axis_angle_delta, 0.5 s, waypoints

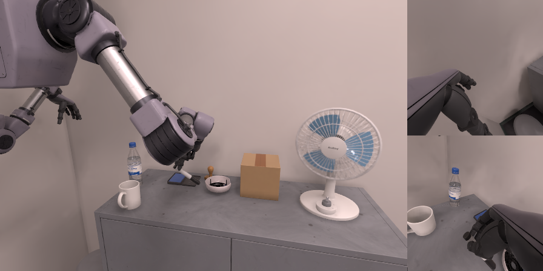R 352 -314 159, -25 24 -94, 85 52 -10, 9, tips 15 34 124, 21 59 125, 5 57 125, -12 43 56, -28 40 51. L 450 300 317, 0 0 -100, -100 0 0, 96, tips 15 12 123, 26 -105 124, 5 -106 125, -16 -106 122, -40 -102 103. Base. Camera -470 -644 516, 93 25 -25, 26 -97 -2

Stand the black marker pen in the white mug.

right position: -3.6 7.9 6.7; rotation: 0.81 0.47 0.35 17.7; gripper: 0.0; thumb: 0.3 1.9 -0.6; index: -0.1 -1.2 -0.4; middle: 0.0 -0.9 -0.4; ring: 0.0 0.0 0.0; little: 0.0 0.0 0.0
left position: 0.0 0.0 0.0; thumb: 0.0 0.0 0.0
